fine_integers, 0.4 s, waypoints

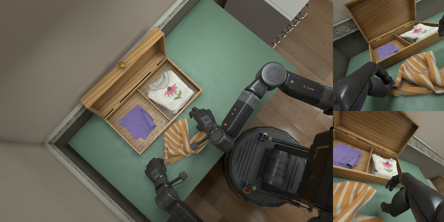R 569 -15 866, 12 3 -99, 69 -72 6, 39, tips 15 20 124, 23 74 125, 6 74 125, -10 40 67, -21 39 60. L 647 208 820, -9 -28 -96, -90 43 -4, 0, tips 14 -40 124, 23 -48 125, 6 -49 124, -10 -43 56, -22 -42 51. Base. Camera 639 171 2115, 5 -14 -99, -93 -36 0
56922,-1467,86585,28966,11619,1884,3943,1486,1967,12405,2342,7416,12541,638,7404,12533,-985,4004,6650,-2088,3920,5978,64668,20756,81980,15345,-24601,2725,0,1446,-3981,12439,2345,-4753,12473,586,-4870,12426,-1008,-4260,5597,-2188,-4183,5095,0,0,0

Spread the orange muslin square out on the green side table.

58782,676,83755,29858,9486,1178,3954,1501,1954,12405,2340,7427,12540,638,7412,12530,-994,3932,6610,-2124,3926,5996,64652,20786,81985,14687,-24366,3088,0,2024,-7654,10432,1805,-3176,11694,445,-3367,11515,-1055,-4216,5618,-2115,-4079,5208,47,-2,0
